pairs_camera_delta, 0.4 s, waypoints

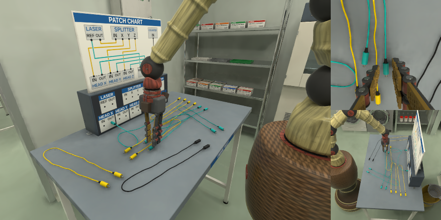R -52 116 669, -2 94 33, 83 20 -52, 25. Base. Camera 418, -2 -92 -40

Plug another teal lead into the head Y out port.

position x=+5 y=+19 z=+15 rotation rx=+0.5 ry=+0.1 rz=-0.2 | base forward=+0 left=+0 turn_left=+0.0
